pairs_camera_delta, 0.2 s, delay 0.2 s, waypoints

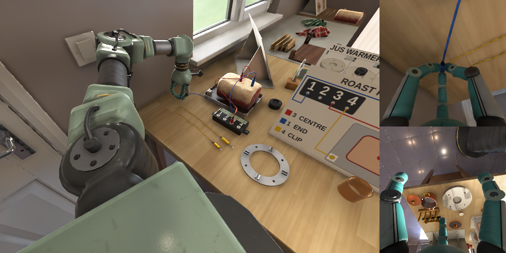R 496 399 46, 0 67 75, -15 -74 66, 142, tips 0 -82 147, 71 41 147, -71 41 147. L -43 -152 825, -6 67 74, 70 55 -45, 9, tips 0 12 146, 10 -7 145, -11 -8 143. Base. Head 57 48. Camera 1425, 0 -67 -75

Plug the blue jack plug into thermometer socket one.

R: position x=+0 y=+0 z=+0 rotation rx=-0.1 ry=-0.3 rz=-0.2 | L: position x=+3 y=-57 z=-70 rotation rx=+3.6 ry=+17.1 rz=+18.4 grip=-9 thumb thumb_x=+1 thumb_y=-19 thumb_z=-11 index index_x=-15 index_y=+21 index_z=-15 middle middle_x=+8 middle_y=+5 middle_z=-4 | base forward=+0 left=+0 turn_left=+0.0
